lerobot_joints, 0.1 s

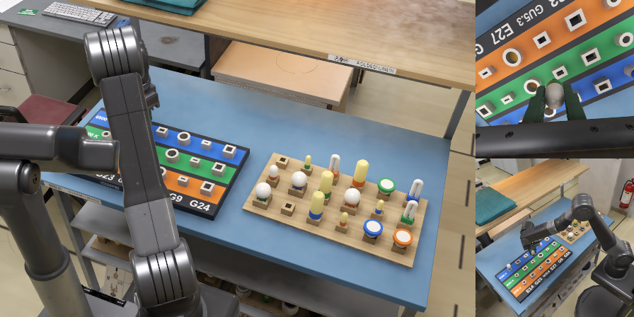R joints -40 45 72 0 64 -116, 537 315 1019, 0 -1 -100, 40 92 -1, 25. Torso joints 527. Base. Camera -411 -335 1997, 66 25 -71, 36 -93 1
{"j1.pos": -40.0, "j2.pos": 44.6, "j3.pos": 71.8, "j4.pos": -0.3, "j5.pos": 63.7, "j6.pos": -116.2, "grip.pos": 23, "t1.pos": 526.8, "forward.pos": 0.0, "left.pos": 0.0, "turn_left.pos": 0.0}

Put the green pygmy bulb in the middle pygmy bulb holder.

{"j1.pos": -43.9, "j2.pos": 49.4, "j3.pos": 63.3, "j4.pos": 0.2, "j5.pos": 67.3, "j6.pos": -131.5, "grip.pos": 0, "t1.pos": 526.8, "forward.pos": 0.0, "left.pos": -0.1, "turn_left.pos": 0.0}
